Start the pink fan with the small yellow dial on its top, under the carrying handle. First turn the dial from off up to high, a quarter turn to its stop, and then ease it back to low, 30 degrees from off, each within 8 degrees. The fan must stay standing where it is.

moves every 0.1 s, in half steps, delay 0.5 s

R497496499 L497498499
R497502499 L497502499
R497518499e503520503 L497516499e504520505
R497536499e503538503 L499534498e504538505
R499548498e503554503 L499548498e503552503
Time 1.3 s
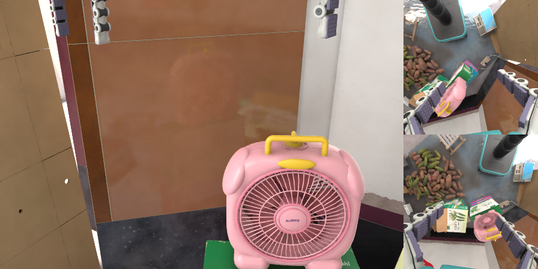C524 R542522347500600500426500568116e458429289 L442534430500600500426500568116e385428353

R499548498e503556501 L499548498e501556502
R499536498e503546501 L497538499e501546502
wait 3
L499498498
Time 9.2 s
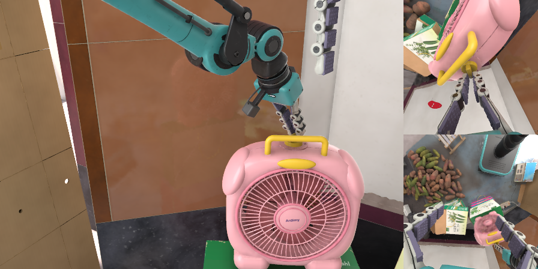C524 R543532347500600500426500568116e458439289 L549591454541585534433503574009e442493381

L496496500503550501500
L497496497503552501500
L497496497502552499500
L495496498502550499500
L495496498502542499500
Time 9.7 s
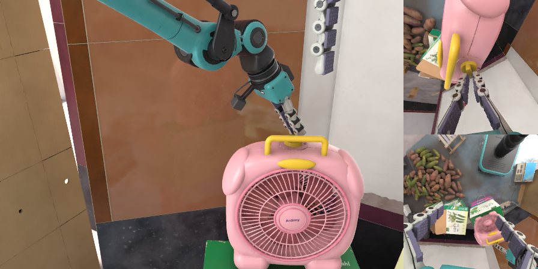C524 R543532347500600500426500568116e458439289 L549591454550585519462502592009e440494385

L495496498502534499500
hold
L496496500502510499500
L496496500502504499500
hold
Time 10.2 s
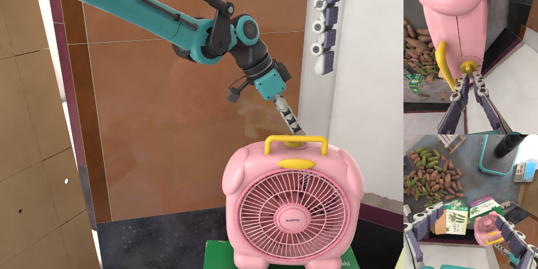C524 R542532347500600500426500568116e458439289 L549591454553585501496501600009e438500390

hold
hold
hold
hold
hold
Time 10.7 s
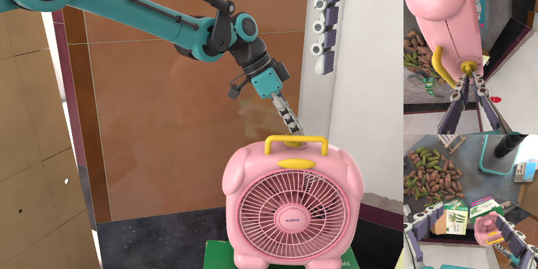C524 R543532347500600500426500568116e458439289 L549591454553585494511501599009e438504392

hold
hold
hold
hold
hold
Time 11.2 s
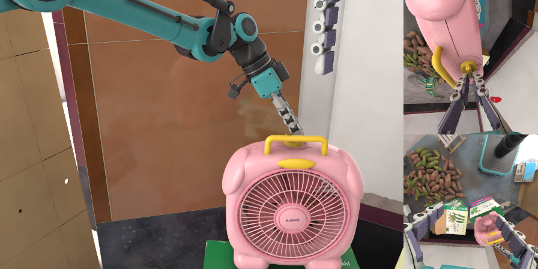C524 R543532347500600500426500568116e458439289 L549591454553585494511501599009e438504392

hold
L496496500500490500500
L496496500500478500500
L496496500500464500500
L496496500500456500500
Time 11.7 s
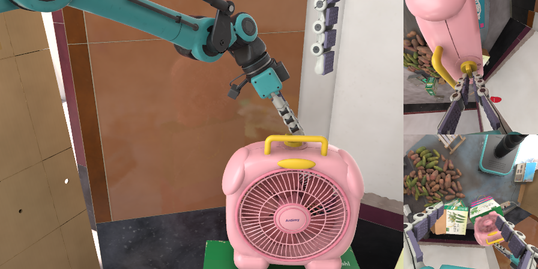C524 R543532347500600500426500568116e458439289 L549591454553585494511501599009e438504392

L496496500498450501500
L496496500498448501500
L496496500498448501500
L496496500497448499500
L496498500497448499500
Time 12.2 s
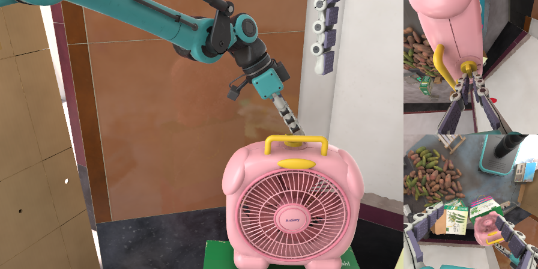C524 R543532347500600500426500568116e458439289 L549591454553585499502501600009e438501391

L496498500497448499500
L496498500497448499500
L496498500497448499500
L496498500497448499500
L496498500497448499500
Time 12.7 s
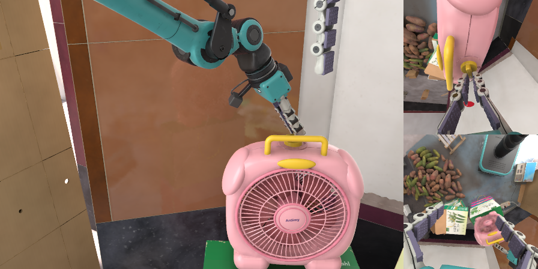C524 R543532347500600500426500568116e458439289 L549591454551585517467501594009e439494386

L496498500497456499500
L496498500497464499500
hold
hold
hold
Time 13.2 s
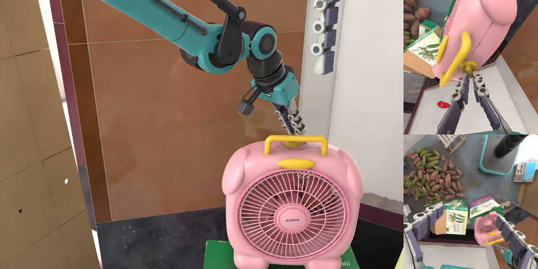C524 R543532347500600500426500568116e458439289 L548591455542584533436502577009e442493381

hold
L497498497500498500500
hold
hold
hold
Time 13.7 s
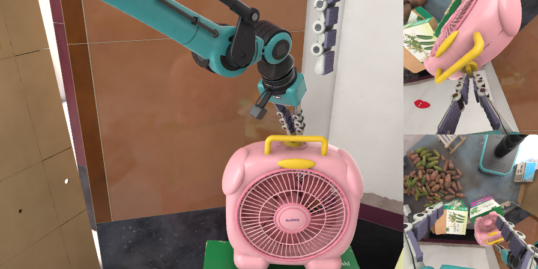C524 R543532347500600500426500568116e458439289 L548591455534585541420503560009e444494379

hold
hold
hold
L496498500497500499508
hold
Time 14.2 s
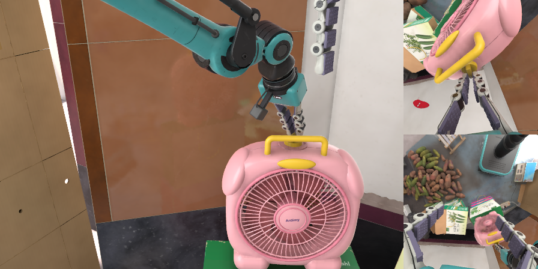C524 R542532347500600500426500568116e458439289 L548591455534584542420502560009e444494379

hold
hold
L497488499500500500505
L498464501
L497432499500500500530
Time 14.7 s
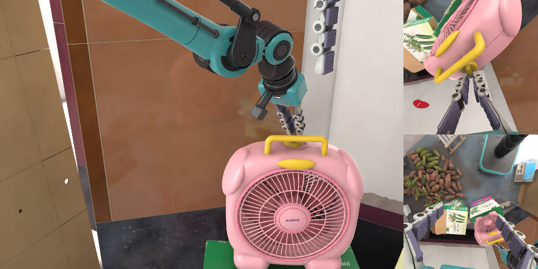C524 R543532347500600500426500568116e458439289 L548591455534584542420503560009e444494379

L490398496
L480376489500500500540
L470370480500500500533
L461378475502500499540
L461402475502500499529
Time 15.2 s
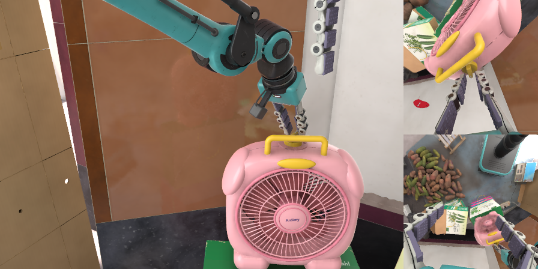C524 R543532347500600500426500568116e458439289 L548590455534585541420503560022e444494379

L465430478
L477460486
hold
hold
hold
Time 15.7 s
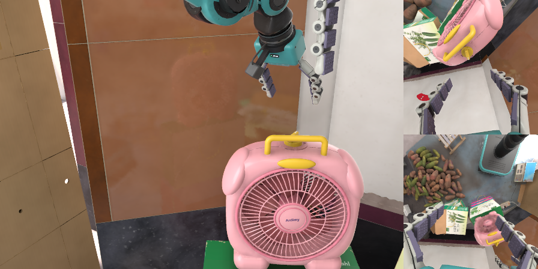C524 R542532347500600500426500568116e458439289 L544568452534585541420503560101e437478375

hold
hold
hold
hold
hold
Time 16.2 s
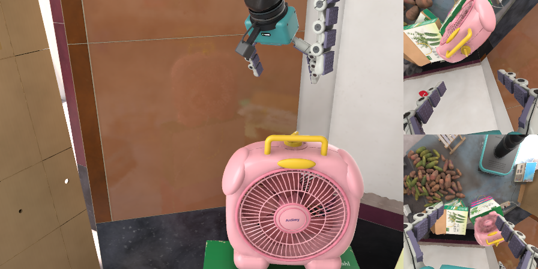C524 R543532347500600500426500568116e458439289 L540559449534585541420503560116e433470372

hold
hold
hold
hold
hold
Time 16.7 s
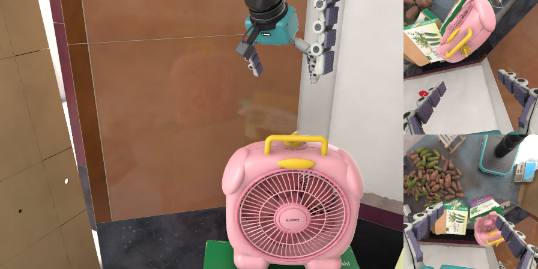C524 R542532347500600500426500568116e458439289 L540559449534585541420503560116e433470372

hold
hold
hold
hold
hold
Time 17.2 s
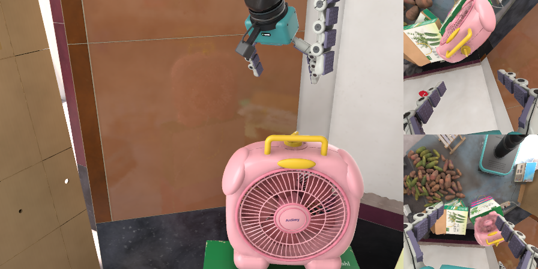C524 R543532347500600500426500568116e458439289 L540559449534585541420503560116e433470372

hold
hold
hold
hold
hold
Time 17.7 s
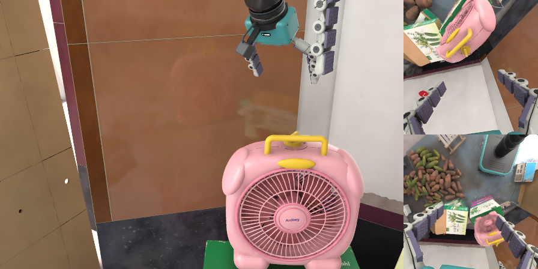C524 R543532347500600500426500568116e458439289 L540559449534585541420503560116e433470372

hold
hold
hold
hold
hold
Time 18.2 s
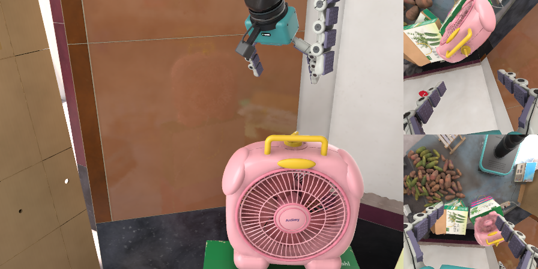C524 R543532347500600500426500568116e458439289 L540559449534585541420503560116e433470372

hold
hold
hold
hold
hold
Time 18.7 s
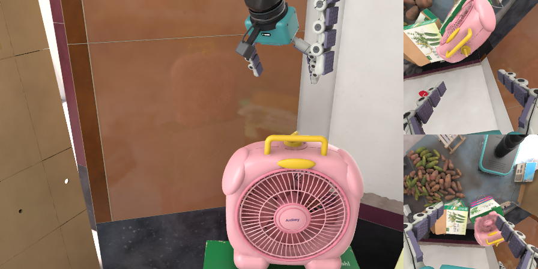C524 R543532347500600500426500568116e458439289 L540559449534585541420503560116e433470372

hold
hold
hold
hold
hold
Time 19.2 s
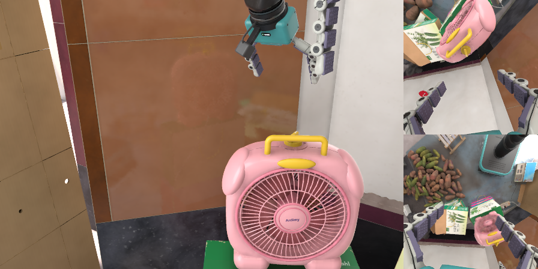C524 R543532347500600500426500568116e458439289 L540559449534585541420503560116e433470372

hold
hold
hold
hold
hold
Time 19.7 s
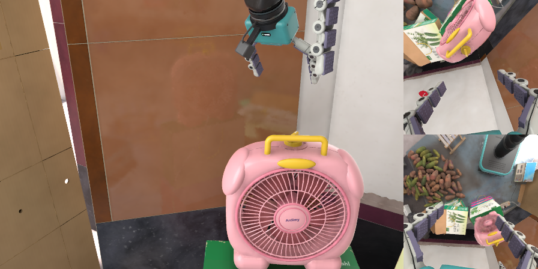C524 R543532347500600500426500568116e458439289 L540559449534585541420503560116e433470372

hold
hold
hold
hold
hold
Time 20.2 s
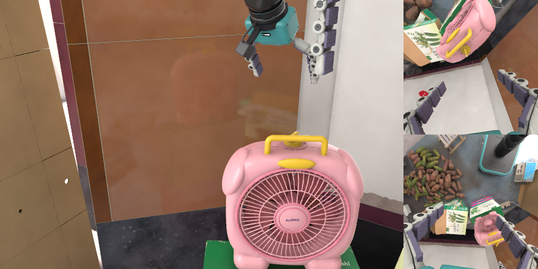C524 R543532347500600500426500568116e458439289 L540559449534585541420503560116e433470372

hold
hold
hold
hold
hold
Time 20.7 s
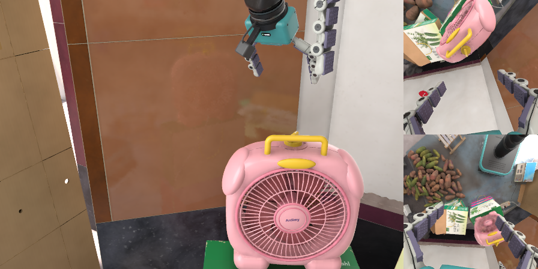C524 R543532347500600500426500568116e458439289 L540559449534585541420503560116e433470372

hold
hold
hold
hold
hold
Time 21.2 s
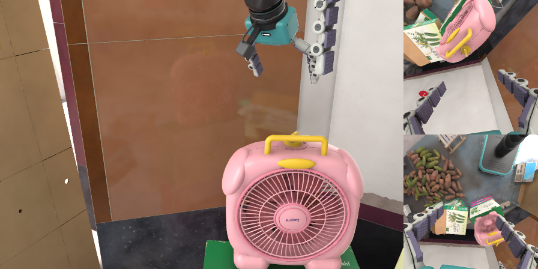C524 R543532347500600500426500568116e458439289 L540559449534585541420503560116e433470372

hold
hold
hold
hold
hold
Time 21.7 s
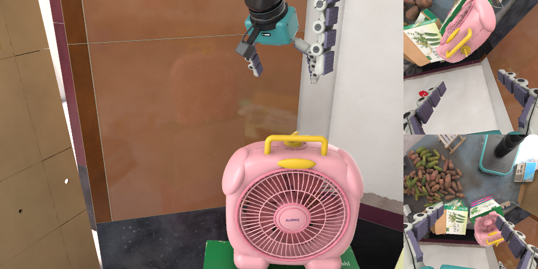C524 R543532347500600500426500568116e458439289 L540559449534585541420503560116e433470372

done
